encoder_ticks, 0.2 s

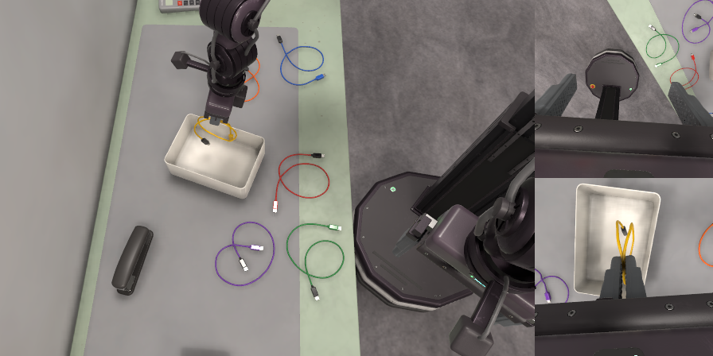R joints 6 83 -24 90 -62 -16 147, 416 -559 169, 17 -17 -97, -85 -53 -5, 4. L joints 125 -8 -114 67 -78 43 162, 508 -69 448, 0 0 -100, 0 -100 0, 110. Torso joints 931. Camera 707 -175 945, -30 -25 -92, -64 76 0
2118,2997,1769,3070,1348,1862,3719,4,3471,1962,753,2815,1161,2532,3891,110,931

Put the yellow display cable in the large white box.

2131,2909,1748,2999,1372,1825,3654,0,3471,1965,754,2817,1161,2531,3892,110,931
